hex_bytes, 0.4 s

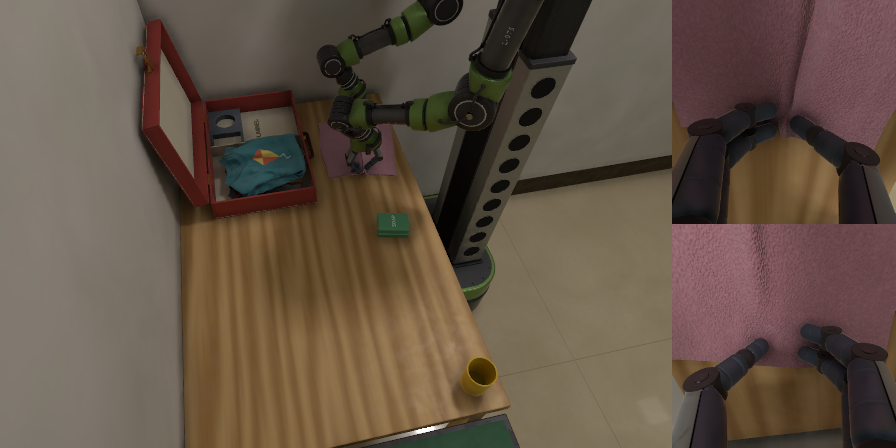R 58 1031 1181, -1 100 -8, -99 -2 -15, 28, tips 0 -23 146, 12 24 147, -12 20 146. L 89 1033 983, -3 100 7, 99 2 15, 12, tips 0 14 143, 12 -15 144, -12 -14 144. Base. Camera 1050, 1 80 60, 100 -1 0

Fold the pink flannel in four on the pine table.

8017FC7FE800800800B8480081C7F08007EC7F08007D87F77FF8047FE800800800BAF8008288098007DB80C8007E9805800800800
